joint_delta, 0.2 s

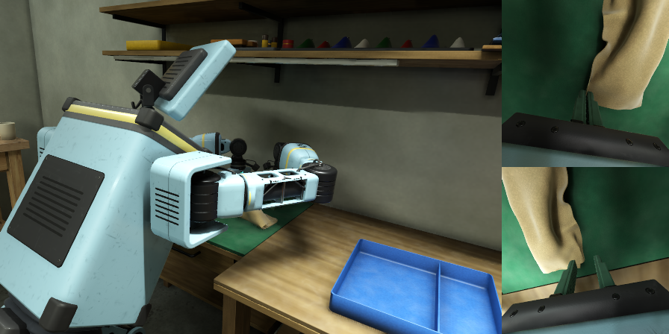R joints 121 33 -86 83 94 -92 -36, 580 -178 54, -7 6 -100, 100 -7 -7, 32. L joints 119 8 -85 62 91 -91 -45, 601 20 34, -7 -8 -99, -99 16 6, 2. Torso joints 321. Base. Camera -428 -712 513, 81 53 -27, 56 -83 5

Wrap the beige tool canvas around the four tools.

R500500500500500500500500 L500498500496499500498498 B500500500
